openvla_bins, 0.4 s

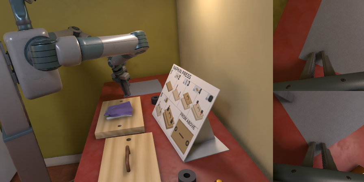R -64 18 1491, 29 79 54, 78 13 -62, 20. L -70 -53 1672, 38 79 48, 52 24 -82, 20. Base. Camera 565, -14 -92 -36

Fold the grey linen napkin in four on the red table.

104 137 115 128 128 128 40 104 136 115 128 128 128 40 128 128 128
